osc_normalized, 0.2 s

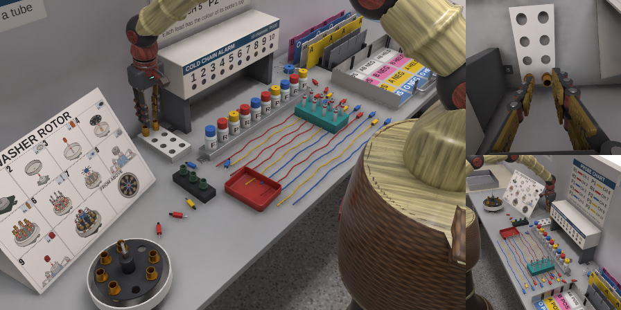R 808 -163 109, 9 -4 -99, 36 93 0, 29. Base. Camera 175 729 871, 29 -70 -65, -93 -38 0

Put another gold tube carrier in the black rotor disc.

[0.111, -0.021, -0.081, 0.000, 0.000, 0.000, 0.56, 0.000, 0.000, 0.000]
